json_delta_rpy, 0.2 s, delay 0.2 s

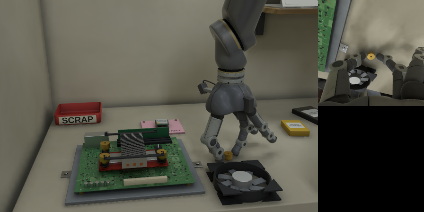R 442 11 25, -2 -4 -100, -43 -90 5, 30, tips 0 -28 175, 30 121 161, 0 26 178, -30 120 161. Base. Camera 202 707 398, 50 -80 -34, -85 -53 0

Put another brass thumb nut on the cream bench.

{"arm": {"position": {"x": 0.1, "y": -0.9, "z": 20.0}, "grip": 0.19}}
